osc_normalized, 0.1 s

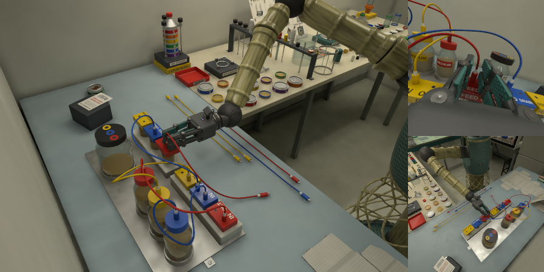R 938 -113 139, 89 46 0, 46 -89 0, 20. Camera 929 621 737, -10 -77 -63, -99 12 1

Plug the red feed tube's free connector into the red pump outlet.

[-0.026, -0.012, 0.008, 0.008, -0.001, -0.006, 0.53]
